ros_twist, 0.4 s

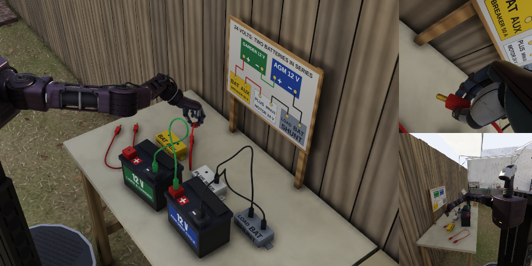R 439 -573 947, -20 -30 -93, 57 -81 13, 12, tips 12 26 104, 21 50 105, 5 50 105, -9 36 47, -18 35 43. Base. Camera -838 -1191 2115, 69 32 -65, 42 -91 0

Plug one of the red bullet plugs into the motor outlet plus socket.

twist: {linear: {x: -0.157, y: -0.140, z: -0.011}, angular: {x: -0.07, y: 0.27, z: 0.49}}
gripper: {position: 0.000}
thumb: {thumb_x: 0.000, thumb_y: 0.000, thumb_z: 0.000}
index: {index_x: 0.000, index_y: 0.000, index_z: 0.000}
middle: {middle_x: 0.000, middle_y: 0.000, middle_z: 0.000}
ring: {ring_x: 0.000, ring_y: 0.000, ring_z: 0.000}
little: {little_x: 0.000, little_y: 0.000, little_z: 0.000}
cmd_vel: {linear: {x: 0.000, y: 0.000}, angular: {z: 0.000}}
